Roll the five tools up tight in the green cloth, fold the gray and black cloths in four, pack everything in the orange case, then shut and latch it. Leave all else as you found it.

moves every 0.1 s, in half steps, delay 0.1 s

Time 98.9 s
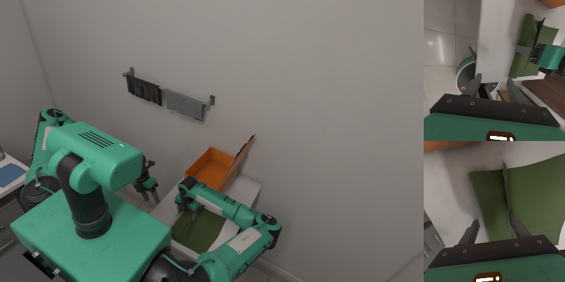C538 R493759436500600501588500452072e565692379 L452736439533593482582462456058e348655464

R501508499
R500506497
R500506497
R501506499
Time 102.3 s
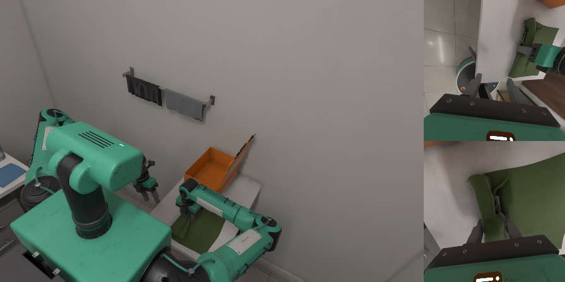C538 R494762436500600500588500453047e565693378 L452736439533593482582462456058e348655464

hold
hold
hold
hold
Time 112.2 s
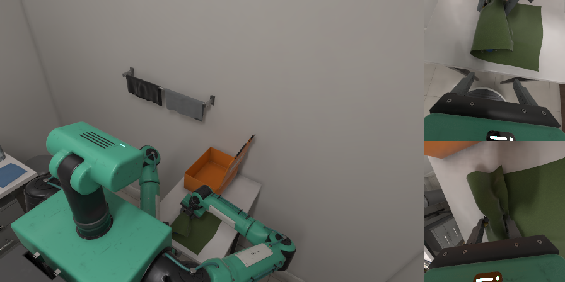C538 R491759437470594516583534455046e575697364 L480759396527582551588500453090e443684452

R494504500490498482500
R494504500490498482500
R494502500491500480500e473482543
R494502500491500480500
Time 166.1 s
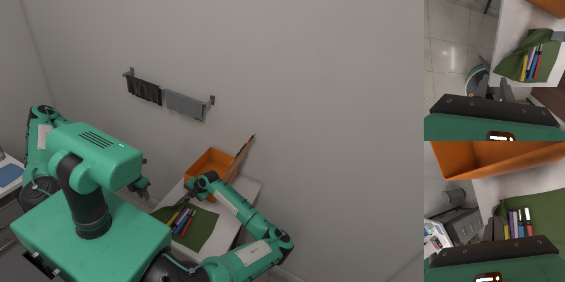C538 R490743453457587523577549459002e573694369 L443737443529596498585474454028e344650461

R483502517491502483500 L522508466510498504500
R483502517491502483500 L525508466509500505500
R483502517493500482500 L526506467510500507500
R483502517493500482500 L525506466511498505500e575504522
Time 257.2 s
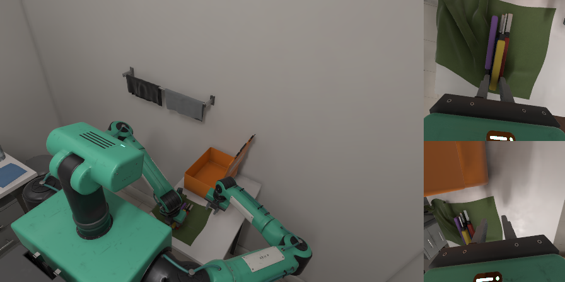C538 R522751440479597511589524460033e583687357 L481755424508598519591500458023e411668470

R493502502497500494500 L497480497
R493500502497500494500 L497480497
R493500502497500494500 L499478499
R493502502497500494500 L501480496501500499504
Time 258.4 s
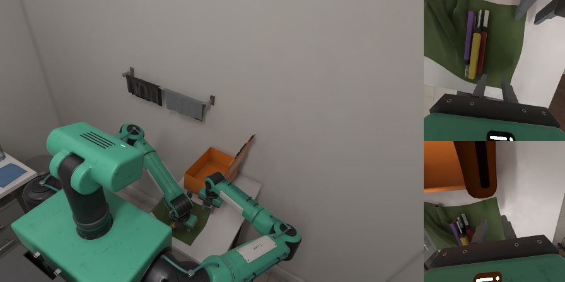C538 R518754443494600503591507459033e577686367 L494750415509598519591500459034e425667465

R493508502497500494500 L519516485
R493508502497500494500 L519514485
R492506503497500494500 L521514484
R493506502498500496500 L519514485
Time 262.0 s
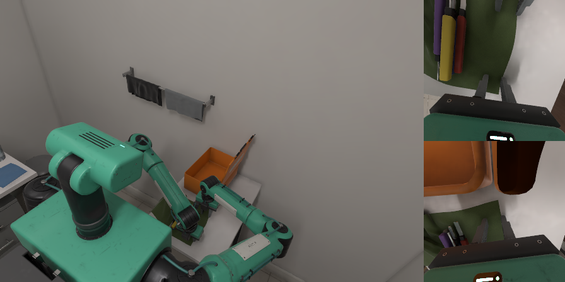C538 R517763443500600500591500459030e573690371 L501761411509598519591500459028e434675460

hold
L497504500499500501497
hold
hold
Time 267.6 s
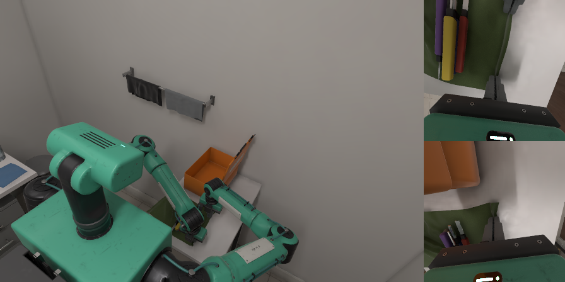C538 R522763440500600501590500457002e576690367 L505761408508598519590501457002e437675458

R515498490 L513498490500502500500
R514498491499502499500 L511498491
R513498490 L510498490500502500500
R514498488500502500500 L511500488
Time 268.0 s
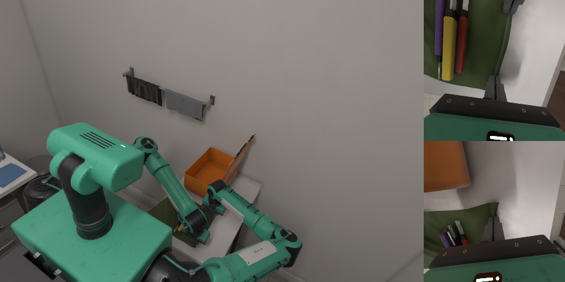C538 R525763438500600500590500456002e578690364 L508760406508598519590501456002e440676456

R515498490500504500500 L513500490500502497500
R514498491 L513498490500504497500
R513498490 L511498491
R514498488501502499500e510494487 L511498491500502500500
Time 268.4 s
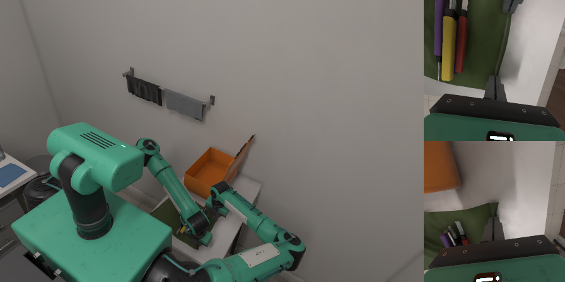C538 R529763435500600500589500454002e580690361 L511761404509598519589500454002e443676455

R514498488e508490491 L513498490
R514498491500502500500e507496490 L513500490500502500500
R514498491 L510500490
R510500493500502500500 L507498493
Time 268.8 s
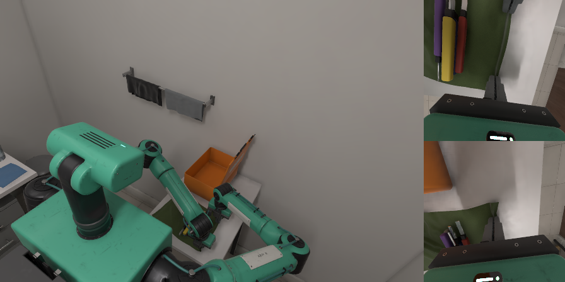C538 R532762433500600500588500453002e582688358 L514761402509598518588501453002e446676453

R504498496 L504498496
R503498497 L503498497
R503498497 L503498497
R504498496 L503498497
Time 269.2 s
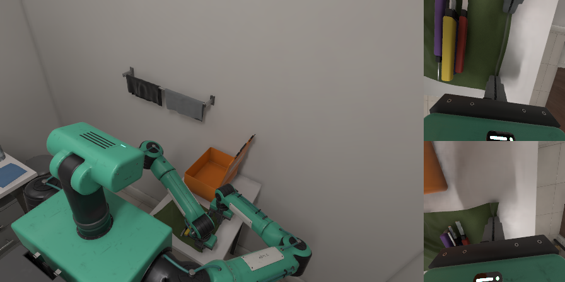C538 R534763432500600500588500452002e583688356 L516761402509598518588501453002e447677452

R504498496 L503498494
L501498496
hold
hold
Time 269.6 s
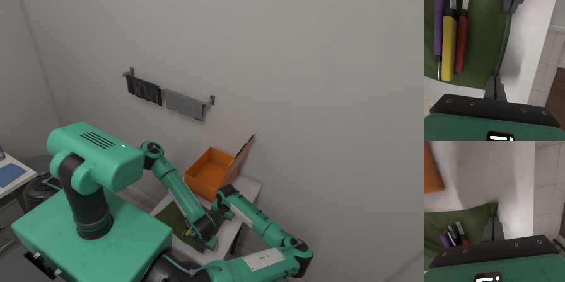C538 R535763432500600500588500452002e584688355 L517761401509598518588501453002e448677451

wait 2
R494490500 L494492500
R493482502 L493484502
R492478503 L493480502
R492478503 L493480502
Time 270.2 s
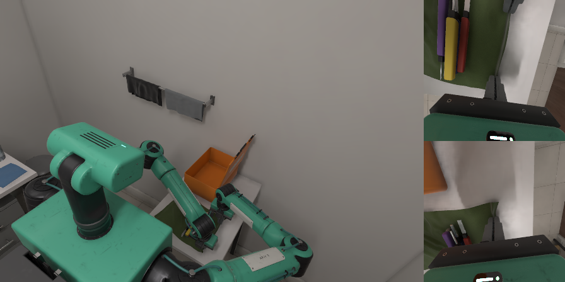C538 R534761432500600500588500452002e584687356 L516759401509598518588501453002e447676452

R492478503499498499500 L492480503499500499500
R489478503 L490480504
R487478505497500497500 L487480505500500497500
R489478503 L487478505498500496500
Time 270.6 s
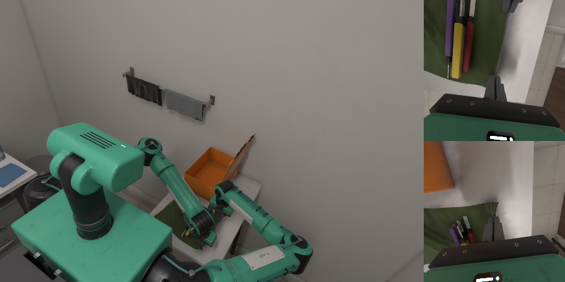C538 R533756433500600500588500453002e583686357 L515755402510598518588500453002e446673453

R489478503498500496500 L487478505
R487478505 L487480505499500499500
R486480506498500496500 L487482505498500496500
R485482507 L485484507498500496500
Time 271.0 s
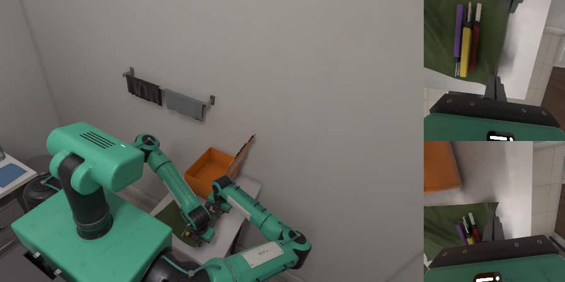C538 R531752434503600498588497453002e582684360 L512751403512598517588497452002e442671456

R482484507498500496500 L482486507498500496500
R480484509497500494500e488490524 L482486507497500497500
R482484507e486488526 L482484507497500497500
R482484507498500496500 L482486507498500496500
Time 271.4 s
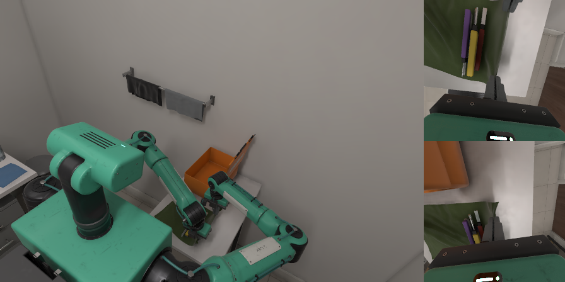C538 R527749436506600497588493453002e580682365 L509748405515598515588494453002e438669459

R479488508497500494500 L482490507497500494500
R478492509497500494500 L480492509497500494500
R478494509497500494500 L479492510497500494500
R479494510497500494500 L479494508497500494500
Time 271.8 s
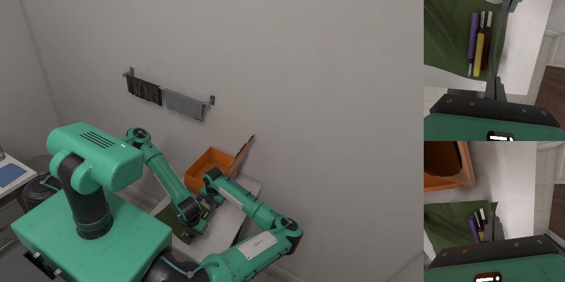C538 R523746438509599495588489453002e577681370 L505745407519597514588490453002e432668462

R479492510497500494500 L479494508497500494500
R478492509497500494500 L480494509497500494500
R479496508497500494500 L480498509497500494500
R480502509498500493500 L482500507497500494500
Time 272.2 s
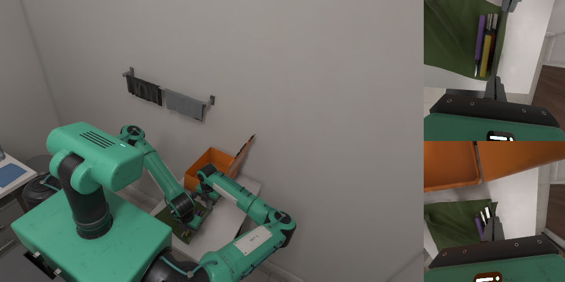C538 R519745440513599492587485454002e572680376 L501744409523597511587485453002e425668465

R483504509498500493500 L482502507496500493500
R482502507496500493500 L482504507496500493500
R482502507496502493500 L482504507496500493500
R480502506496500493500 L483502506496500493500
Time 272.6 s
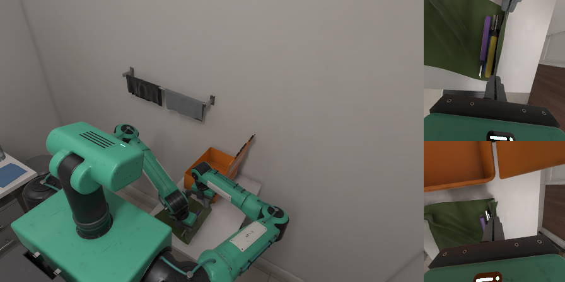C538 R515746443518598490586479454002e568680381 L498745411528596509586479454002e417669468

R483506506496500490500 L483504506496500490500
R483508506496500490500 L486508506496500490500
R483510506494500489500 L486510506494500489500
R486510506494500486500 L487510505493500487500
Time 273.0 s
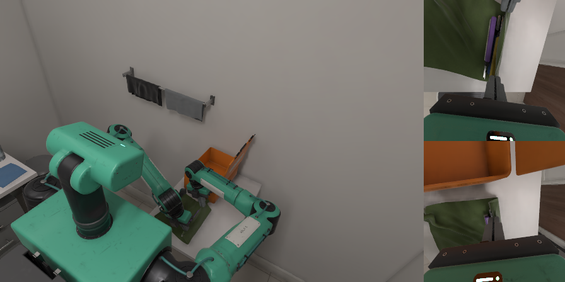C538 R511748444525596486585472455002e562681386 L494746413534594505584472454002e409672470

R487512505495500487500 L489512503493500487500
R492512503494500489500e469498523 L490512502494500489500
R493512502494500489500 L494512500494500489500
R493512502494500486500 L496512502493500487500
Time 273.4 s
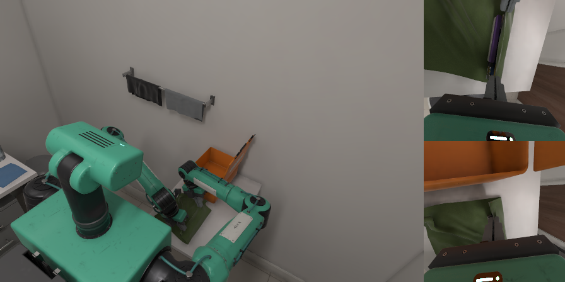C538 R509751446534592482581462456002e555681392 L492749414542591501582462456002e399677470

R494518500491500483500e458494529 L494514500490500482500
R497520500488500480500e450482535 L496516499488500478500
R494516500490500482500e451486531 L494514500491500480500
R493510502494500486500e457494525 L492508503494500486500
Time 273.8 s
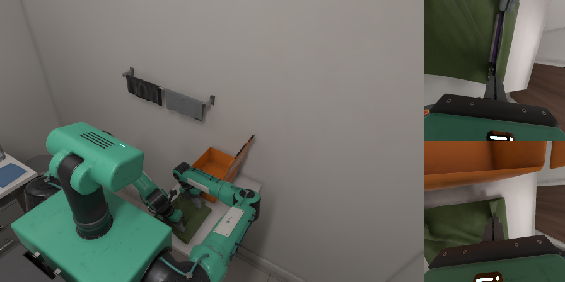C538 R508755446545586475576449459002e546679398 L491753415554584494576449459002e388683469

R497506500497500492500e475500512 L494504500496500493500
hold
hold
hold
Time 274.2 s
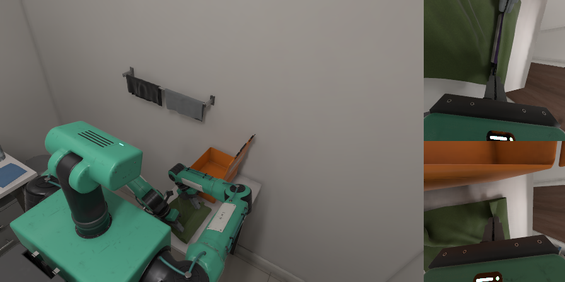C538 R507756447551582473572442461002e541678401 L489754416559580492572443461002e383686469

hold
hold
R500498497
L501498496
hold
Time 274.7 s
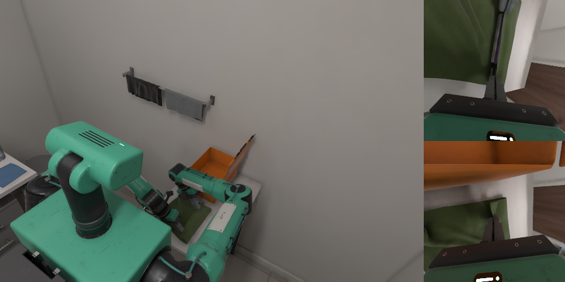C538 R507756447551582473572442461002e541678401 L490754416559580492572443461002e383686468

hold
hold
R499500499e497492503 L500500497
R499502499e494486506 L499502499
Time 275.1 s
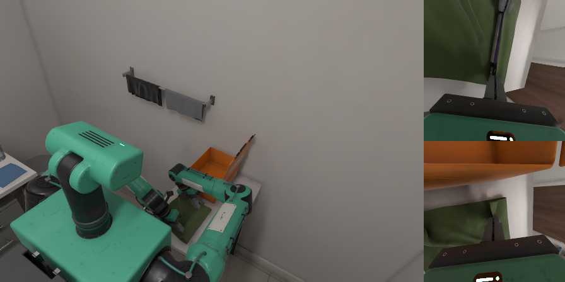C538 R507757447551582473572442461002e541678401 L490754415559580492572443461002e383686468

R497502500e493486504 L497502500
R497502500e489490506 L496502499
R499504499 L497504497
R499502499 L499504499
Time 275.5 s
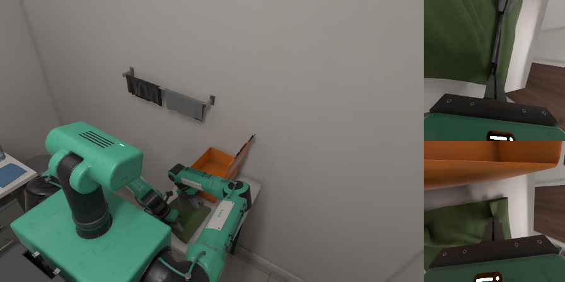C538 R506757447551582473572442461002e539675402 L489755416559580492572443461002e382686468

L499502499
hold
hold
hold
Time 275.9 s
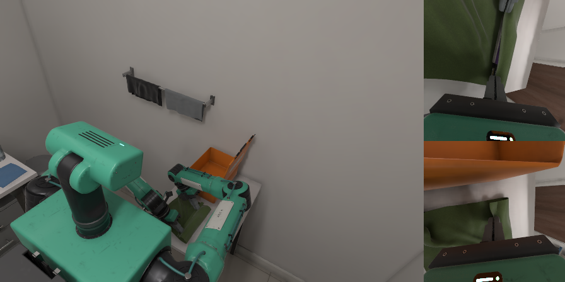C538 R506758447551582473572442461002e539675402 L489756416559580492572443461002e382687468

hold
hold
R503500497
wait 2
L500500497499500499500
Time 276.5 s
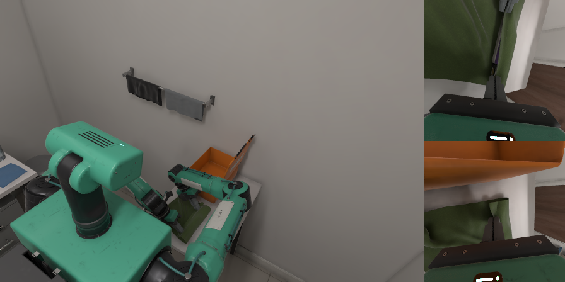C538 R506758447551582473572442461002e539676402 L489756416559580492572443461002e382687468

hold
L500498497
hold
R501498499501500501510 L500498497501500501510
R499498499501500501507 L499500499500500500507
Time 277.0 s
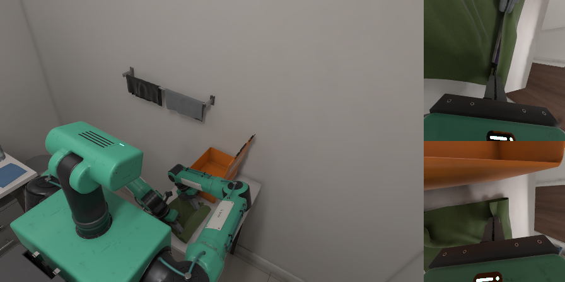C538 R506758447551582473572442461002e539676402 L489756416559580491572442461002e381687468

R497500500500500500508 L497502500500500500508
R494500500 L496502502
R494500500 L494502500
hold
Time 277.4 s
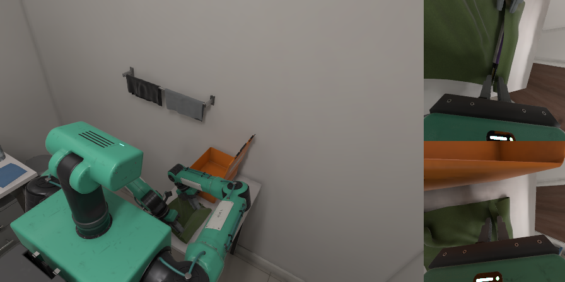C538 R506758448550582473572443461014e538676402 L488756416559580491572443461014e380687468

hold
hold
R500498497 L501498499
R494496500 L496496502
R487492505 L489494506
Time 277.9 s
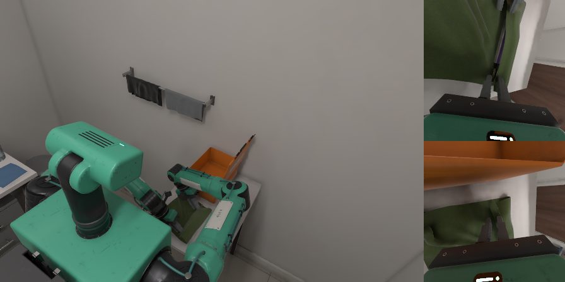C538 R505758448550582473572443461014e538676402 L488756417559580491572443461014e380687468

R486492506 L486494506
R486492506501500501503 L485494505500500500503
R486492506 L485494505
R486490506501500501507 L486492506501500501504
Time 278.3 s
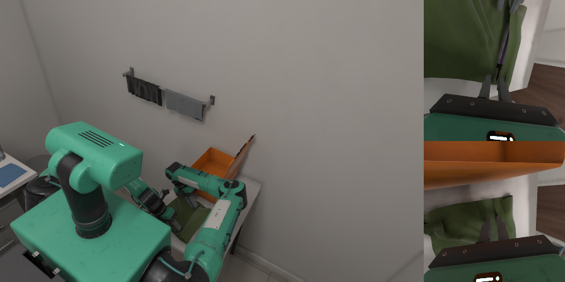C538 R502757450550582473572443461014e535676404 L484755419559580492572442461017e376686468

R483488512506500511500 L479488513506500511500
R481484517512500522508 L469486520512500522505
R479482519515500525500 L468484522516500527500e524444515
R476482519515500525505e525490491 L468482522516500527504e527442512
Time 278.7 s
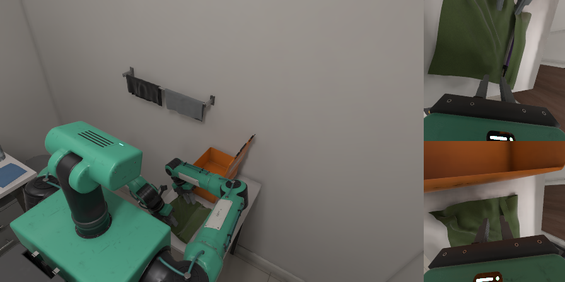C538 R497754453541589478578454458025e536675403 L479753422550586496578453458026e375679469

R478480520515500528500 L467482523515500528500
R475480520515498528500 L467484523515500528500
R475492518513500524500 L467494523515500525500
R474502519510500521500 L465502522512500522500
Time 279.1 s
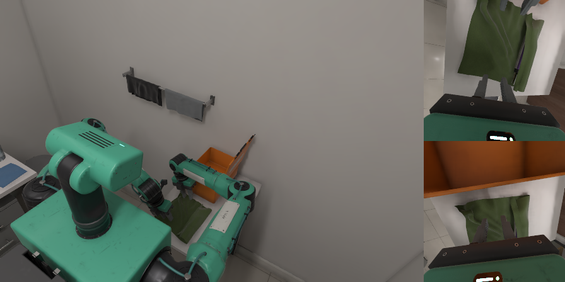C538 R492751458522597488585475454030e543674401 L471749428532594507585474454030e380668472

R472506520510500521500 L464506523510500521500
R471506519512500520500 L464508523510500521500
R472506518512500520500 L465508522512500520500
R475506518512500520500 L468508519512500520500
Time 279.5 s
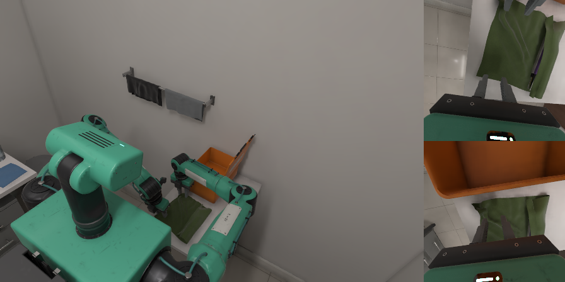C538 R486752463507600496588492453030e544678399 L463751433517597514588491453030e382664472

R485504510507500513500 L480504512
L494500503502500504500
L499498499
hold
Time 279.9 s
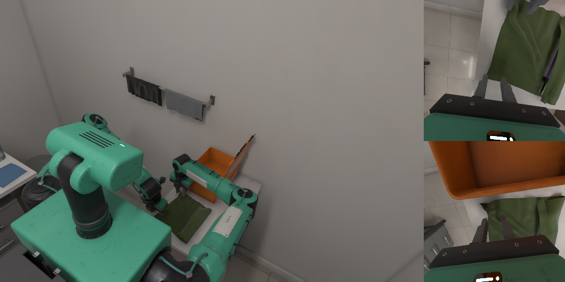C538 R483753465500600500588500453030e545680398 L460752436510598518588499453030e383662472

hold
hold
L503498497
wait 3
R501508499e496502502 L501510499
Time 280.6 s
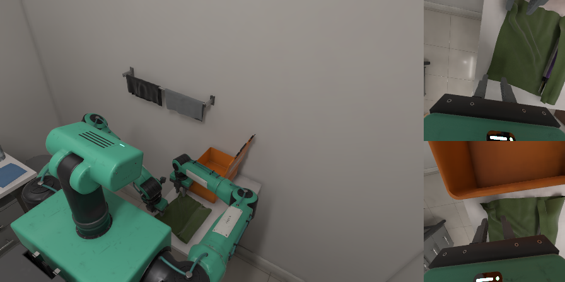C538 R483753465500600500588500453030e545680398 L460752436510598518588500453030e383662472

R503520500e493508502 L501520501
R503524503e492514500 L502522504
R504526501e492516500 L503522503
R503524500e492516500 L501522501
